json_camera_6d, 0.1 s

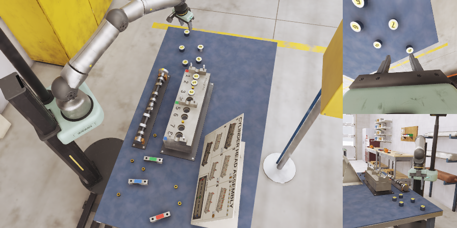R 83 -491 1696, 22 36 91, -73 -55 40, 52. Base. Camera 1347, -7 -50 -86
{"arm": {"position": [0.083, -0.491, 1.696], "rotation": [-0.644, 0.752, -0.140, -0.732, -0.553, 0.397], "gripper": 0.052}, "base": [0.000, 0.000, 0.000]}

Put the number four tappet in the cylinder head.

{"arm": {"position": [0.085, -0.513, 1.739], "rotation": [-0.664, 0.739, -0.108, -0.708, -0.577, 0.407], "gripper": 0.052}, "base": [0.000, 0.000, 0.000]}
